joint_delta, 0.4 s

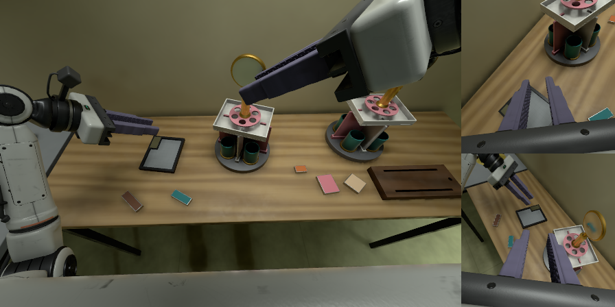R joints 127 57 -90 138 -80 56 38, 369 -48 404, 45 58 -68, 78 -62 0, 30. L joints 20 17 10 114 55 -101 144, 511 208 184, 46 -57 -68, -78 -62 -1, 26. Torso joints 384. Base. Camera 143 -2 563, 58 -2 -81, -3 -100 0

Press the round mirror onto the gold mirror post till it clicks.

done
